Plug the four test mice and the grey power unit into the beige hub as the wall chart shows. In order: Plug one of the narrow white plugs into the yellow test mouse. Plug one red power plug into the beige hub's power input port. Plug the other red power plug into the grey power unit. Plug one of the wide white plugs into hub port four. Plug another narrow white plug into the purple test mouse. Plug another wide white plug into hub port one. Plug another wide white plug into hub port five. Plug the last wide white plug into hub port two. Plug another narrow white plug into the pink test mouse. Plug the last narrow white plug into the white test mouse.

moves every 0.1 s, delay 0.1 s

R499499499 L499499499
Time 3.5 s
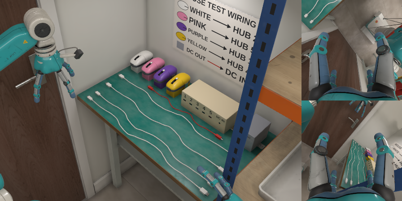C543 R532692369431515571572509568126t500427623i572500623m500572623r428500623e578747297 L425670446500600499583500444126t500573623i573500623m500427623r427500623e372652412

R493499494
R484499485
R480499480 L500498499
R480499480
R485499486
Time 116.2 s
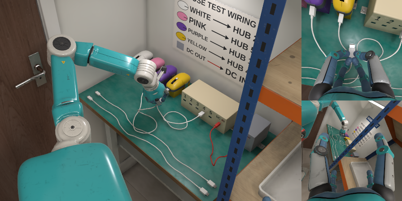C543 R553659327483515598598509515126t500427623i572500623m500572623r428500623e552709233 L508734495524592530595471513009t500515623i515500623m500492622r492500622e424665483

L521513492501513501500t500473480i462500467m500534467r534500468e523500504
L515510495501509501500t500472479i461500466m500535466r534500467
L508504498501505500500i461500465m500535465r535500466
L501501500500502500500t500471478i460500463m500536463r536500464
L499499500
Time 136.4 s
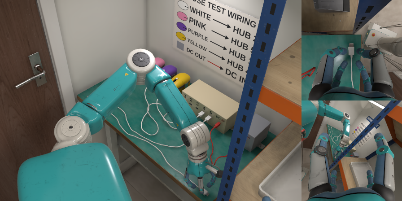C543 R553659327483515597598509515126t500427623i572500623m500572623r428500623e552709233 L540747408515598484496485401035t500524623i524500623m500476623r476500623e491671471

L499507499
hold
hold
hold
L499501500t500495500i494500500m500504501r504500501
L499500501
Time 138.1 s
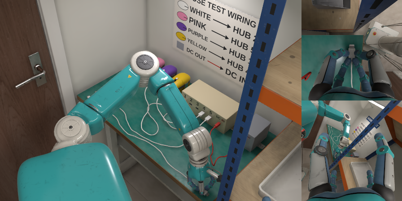C543 R553659327483515597598509516126t500427623i572500623m500572623r428500623e552709233 L541751408514598486496487401013t500516623i516500623m500490623r490500623e493672469

hold
hold
L499492500500499500500
L497482500501497499500
L494473502502493495500
L491469503502489492500t500494498i490500496m500508496r509500495
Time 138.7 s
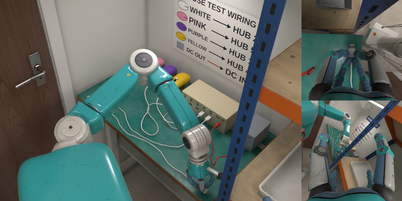C543 R553659327483515597598509516126t500427623i572500623m500572623r428500623e552709233 L540746408516598488500488401010t500515622i516500623m500491622r492500623e492670469

L490471505502486491500t500493497i489500495m500510495r510500494
L490476508502484491500t500492496i487500494m500511494r512500493
L490480513502483492500t500491495i486500492m500513492r513500492
L490483520501483494500t500490495i484500492m500514492r515500491
L491487526500482496500t500489495i483500491m500515491r516500491
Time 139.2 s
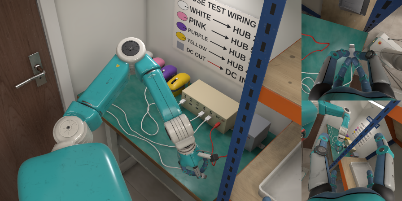C543 R553659327483515597598509516126t500427623i572500623m500572623r428500623e552709233 L535733413533594499526489404009t500515623i516500623m500492622r492500623e483661473

L492490531499482497500t500488494i482500490m500516490r517500489e473494512
L492493536499482498500t500487493i481500489m500517489r518500488e470496513
L492495538498481499500t500486492i479500488m500519487r519500487e469499513
L492497540498481499500t500485492i478500487m500520487r520500486
L493497540498482499500t500484491i477500486m500521486r522500485
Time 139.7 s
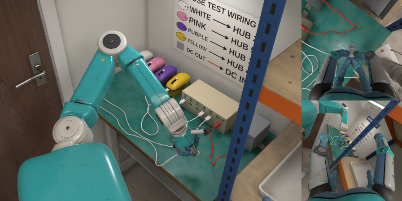C543 R553659327483515597598509516126t500427623i572500623m500572623r428500623e552709233 L531729432536593508557485419009t500515623i516500623m500492622r492500623e468659479

L493498540498482499500i476500485m500522485r523500484
L493500540498481499500t500483490i475500484m500523483r524500483
L493501540498481499500t500482489i474500483m500524482r525500482
L493501541498482499500t500481489i473500482m500525481r526500481
L492502540498482499500t500481488i471500481m500526480r527500479
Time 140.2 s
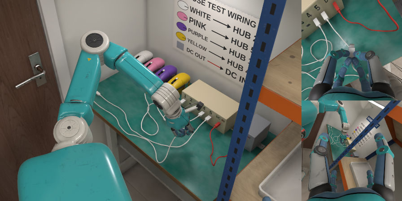C543 R553659327483515597598509516126t500427623i572500623m500572623r428500623e552709233 L528730454534593517581481444008t500514623i516500623m500492622r492500623e453662484

L492504540498481498500t500480487i470500480m500526479r527500478e480501502
L493507539498482498500t500479487i470500479m500527478r528500477
L495508538498482497500t500478486i469500477m500528477r529500476
L494512536498482498500t500477485i468500476m500529475r530500475
L494514532498483498500t500477484i467500475m500530474r531500473
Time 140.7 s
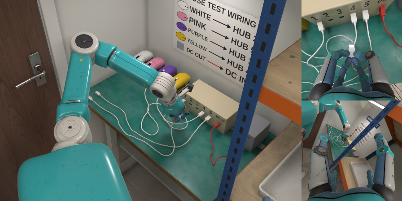C543 R553659327483515597598509515126t500427623i572500623m500572623r428500623e552709233 L524734476530592524594476476008t500514623i516500623m500492622r493500622e443664485

L496513525498487498500t500476484i466500474m500531473r532500472
L497511518499491498500t500475483i465500473m500532472r532500471
L498506509500495499500t500475482i464500471m500532470r533500469
Lt500474481i463500470m500533469r534500468
Lt500473481i463500469m500534468r535500467
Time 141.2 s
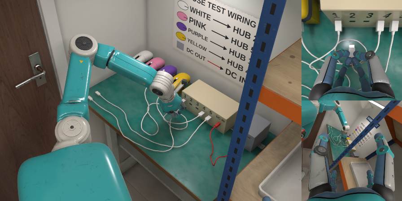C543 R553659327483515597598509515126t500427623i572500623m500572623r428500623e552709233 L523740486528592527596473494008t500514623i516500623m500493622r493500622e441666486

Lt500473480i462500468m500534467r535500466
L501498500t500472479i461500466m500535465r536500464
L506499505498500501500
L511500510496501502500t500471478i460500464m500536463r537500462
L515501514496501503500t500470477i459500463m500537462r538500461
L517500516497501503500t500470476i459500461m500537460r538500459
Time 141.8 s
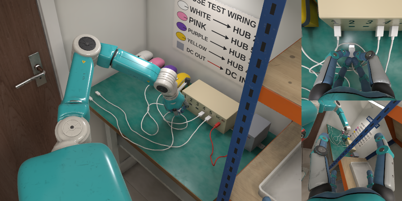C543 R553659327483515597598509515126t500427623i572500623m500572623r428500623e552709233 L526740489526594523597475494008t500514623i516500623m500493622r493500622e444667486

L514499514498501502500t500469475i458500460m500538459r538500458
L510499511499501501500t500469474i458500458m500538457r539500456
L507499507
L505498504500500500500t500468473i457500456m500539455r540500454e507499499
L503498503t500467472i456500455m500539454r540500453e505498499
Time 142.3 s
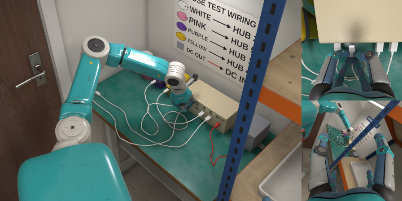C543 R553659327483515597598509515126t500427623i572500623m500572623r428500623e552709233 L532741495523595520597478494008t500514623i516500623m500493622r493500622e451668486

L502498503t500467471i456500453m500540452r540500451e505498499
L503499503t500466470i456500452m500540451r541500450e503501500
L504499504t500466469i455500450m500540449r541500448e504502500
hold
L503499503t500465468i455500448m500541447r541500446
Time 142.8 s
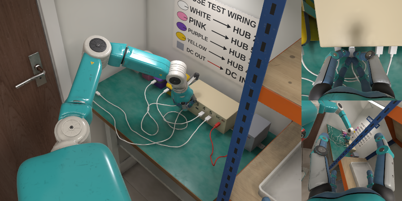C543 R552659327483515598598509516126t500427623i572500623m500572623r428500623e552709233 L533740496522595520597478494008t500514623i516500623m500493622r493500622e453668486

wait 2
L504499503
L505499505501500499500
L506499505502500500500
L507499506503500500500
L505499505501500499500
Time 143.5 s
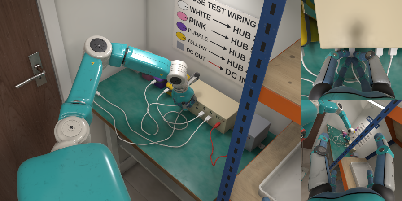C543 R552659326483515598598509516126t500427623i572500623m500572623r428500623e552709233 L534740497522595521598479494008t500514623i516500623m500493622r493500622e454668486

L504498504499500497500
L503499503
L502499502
L501499501
L499499499
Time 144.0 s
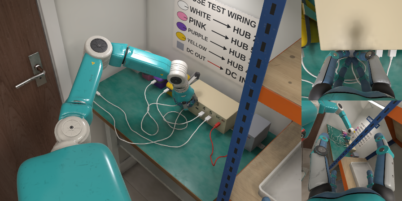C543 R553659327483515598598509516126t500427623i572500623m500572623r428500623e552709233 L534740497523595520597478495008t500514623i516500623m500493622r493500622e453668486

hold
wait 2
L500498500t500467472i457500454m500539454r539500453
Lt500481487i471500478m500523479r523500479
L499498499t500502498i497500496m500495497r495500497
L498499498t500510501i508500500m500483501r483500501
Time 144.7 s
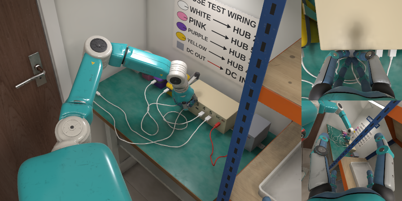C543 R553659327483515597598509516126t500427623i572500623m500572623r428500623e552709233 L534740497524595521597477494008t500514622i516500623m500493622r493500622e453668486

Lt500511501i510500500m500481502r481500502
Li510500501m500485503r484500503
Lt500503500i504500500m500494501r494500501
Lt500500501i503500501m500499500r499500500
L499496500t500499500m500501500r501500500
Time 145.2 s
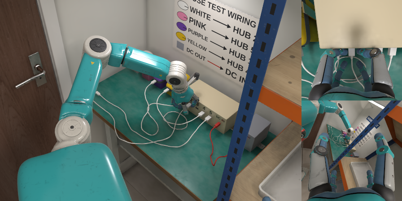C543 R553659327483515597598509516126t500427623i572500623m500572623r428500623e552709233 L534741497524595521597477494036t500525623i522500622m500475623r474500623e452668486

L494487499500498500500t500499500
L488478498500494498500i503500501r501500500
L480477498500489496500i501500500
L474480500500486495500i499500500
L470485503500483495500
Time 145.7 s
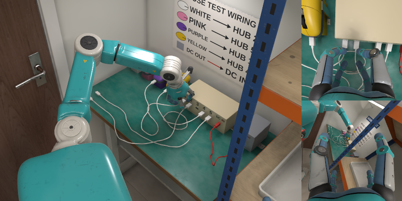C543 R553659327483515597598509516126t500427623i572500623m500572623r428500623e552709233 L528733496525594524596473506035t500524623i525500623m500476623r476500623e446665486

L467489506500482495500
L463492509499482496500
L459495512499482497500
L456497514498482497500
L454498515498482498500
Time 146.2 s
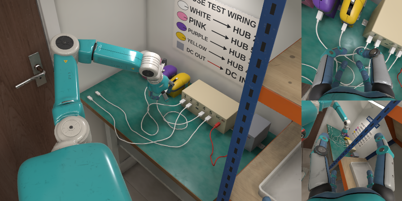C543 R553659327483515597598509516126t500427623i572500623m500572623r428500623e552709233 L508728501523592531586466537035t500524623i524500623m500476623r476500623e427664484

L453499516498482499500
L453500517498481499500
L452501517498481499500e466504485
L452501517497482500500e470505485
L454500516497482501500e474504486
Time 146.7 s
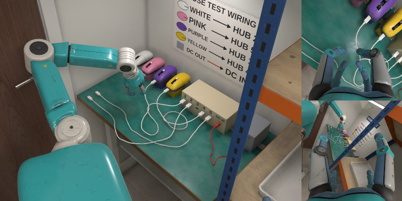C543 R553659327483515597598509516126t500427623i572500623m500572623r428500623e552709233 L482729510514593534567466566035t500524623i524500623m500476623r476500623e407665477

L454501516497481501500
L455501516497482501500
L455502517497482502500
L460504516497482503500
L464508514497482503500
